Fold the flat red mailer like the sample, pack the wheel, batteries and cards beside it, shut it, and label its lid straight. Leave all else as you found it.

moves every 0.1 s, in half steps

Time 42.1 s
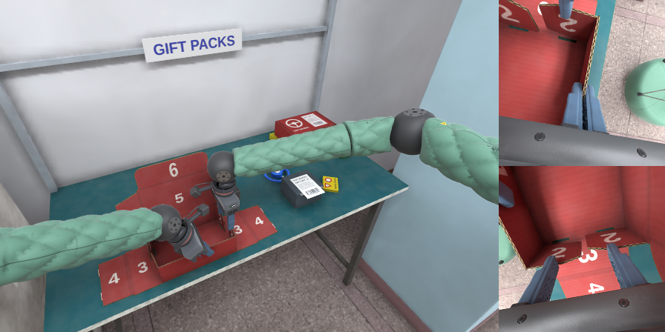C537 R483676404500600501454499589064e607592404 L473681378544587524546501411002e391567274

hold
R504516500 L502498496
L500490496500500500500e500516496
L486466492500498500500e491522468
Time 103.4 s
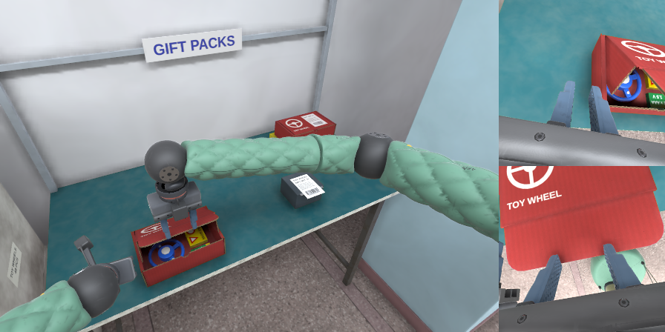C537 R458643366499600501588500547056e581604394 L417660354480571568594496533031e388577205

L481464520491526480537
L486464524491528480500
L493468532493530479500
L502474536494530478500
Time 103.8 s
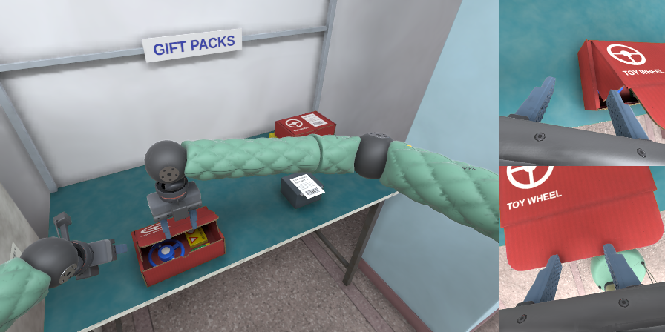C537 R458643366499600501588500547056e581604394 L413654359505577564597482514068e388576205

L504474539496532477500
L513484543496534477500
L525494552496536477500e488506588
L531500563496540472500e488522605
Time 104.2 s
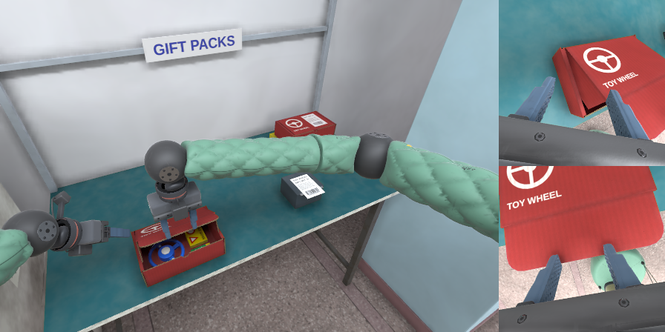C537 R458643366499600501588500547056e582604394 L415650370534575556593465490068e386575217

L539508570494546469500
L543516577494552465500
L540522579495552464500
L531526572495550464500
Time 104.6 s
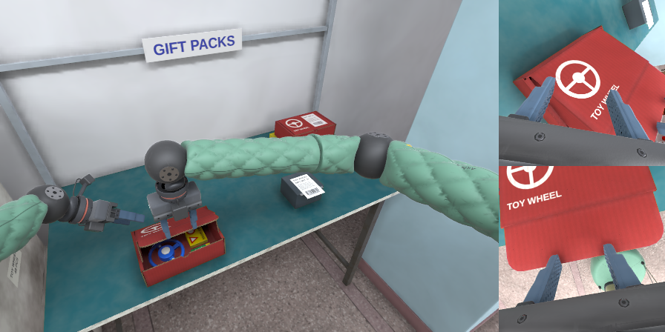C537 R458643366499600501588500547056e581604394 L423655387569564533572442461068e386583246

L522530563495548466500
L514534557496546468500e546584667
L510530545497540474500e556596643
L508526535497532479500e559594621
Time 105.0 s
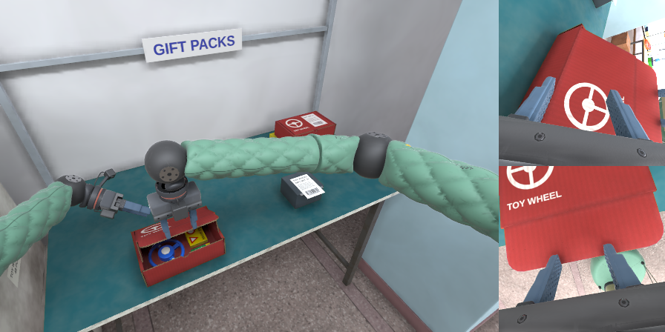C537 R458643366499600501588500547056e581604394 L426662400589545503538427444068e394599277

L503514514499516489500e540558574
L503502501
hold
L502496496498500501500
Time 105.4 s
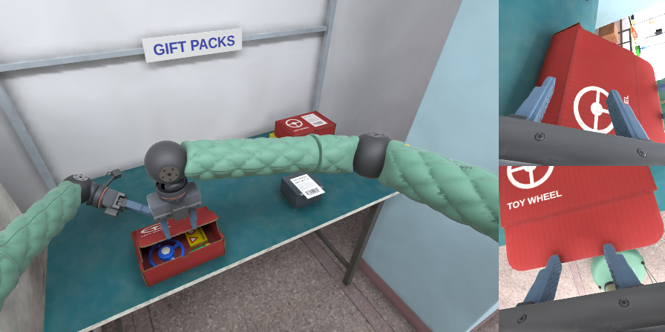C537 R458643366499600502588500547056e581604394 L426664402592540496530425442068e398605283

hold
hold
hold
hold
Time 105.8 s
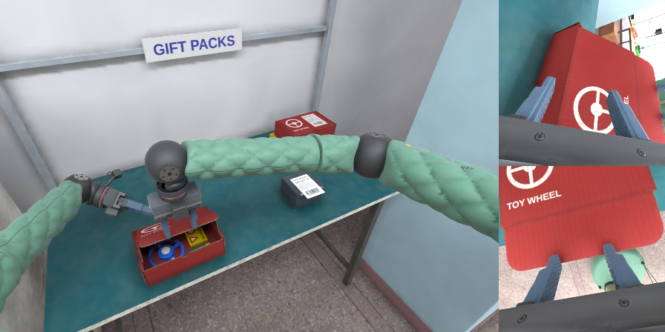C537 R458643366499600501589500547056e581604394 L426665402592540495530424442068e398605284

hold
L501496497
hold
hold
hold
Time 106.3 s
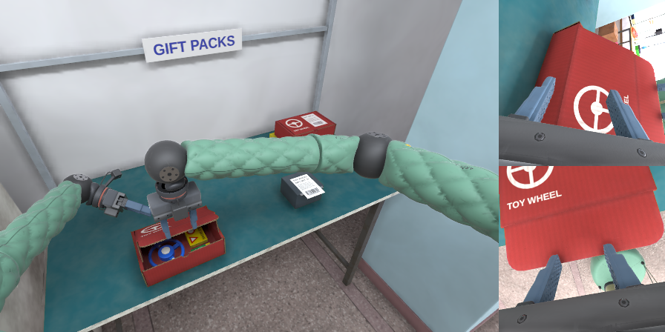C537 R458643366499600501588500547056e581604394 L426665402592540495530424442068e398605284

R502496499507500505500 L522504499
R503494501514500508500 L541510500
R503494501517500509500 L547514498
R503492501517500509500 L546514497
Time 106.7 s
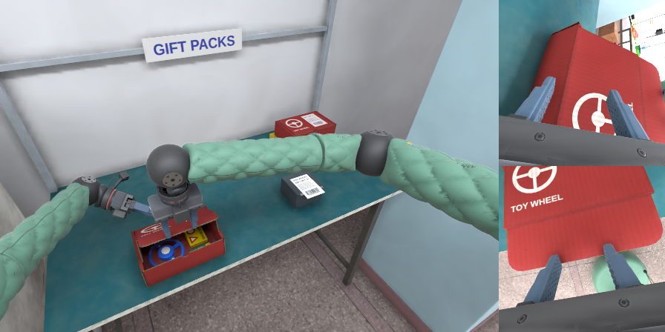C537 R458643366495599510588500547056e582602395 L432667402592540495530424442068e398607283

R503494501517502509500 L542512497
R503496501517500509500 L531510498e512510516
R503496501518500511500 L520506498
R503494501518500511500 L511500499
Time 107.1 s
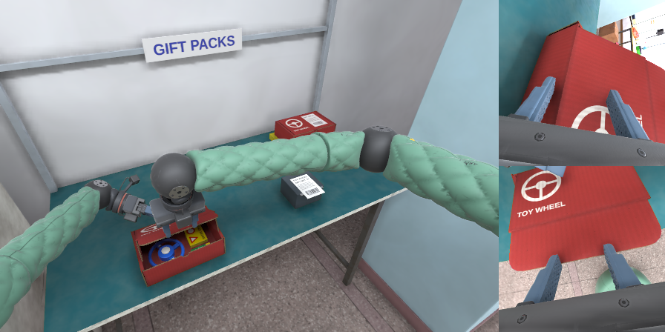C537 R458642367488597523589500546056e584600396 L439670402592540495530424442068e398607283

R502496499523500512500
R501498497526500513500
R502502496523500512500 L502496496501500502500
R506508494520500511500 L502498496502500503500
